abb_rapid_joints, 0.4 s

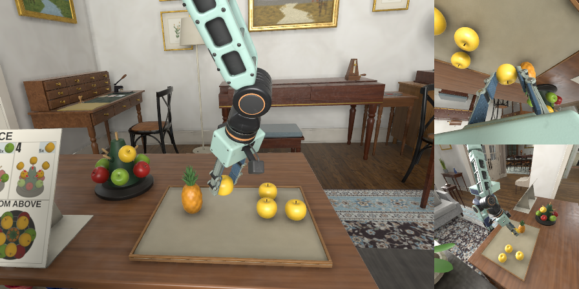R joints 46 50 2 98 -127 -36 44, 525 -282 106, 44 26 -86, -69 71 -14, 49. Torso joints 423. Base. Camera -77 -361 417, 93 14 -33, 14 -99 -5
MoveAbsJ [45.6,49.9,2.4,97.8,-126.7,-35.8,44.0], vmax, fine, tool0;
g_MoveTo 49.4;
Set_torso [423.2];
Set_base [0.0,0.0,0.0];

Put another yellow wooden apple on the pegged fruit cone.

MoveAbsJ [36.4,31.8,-1.0,113.7,-124.0,-18.8,46.7], vmax, fine, tool0;
g_MoveTo 43.1;
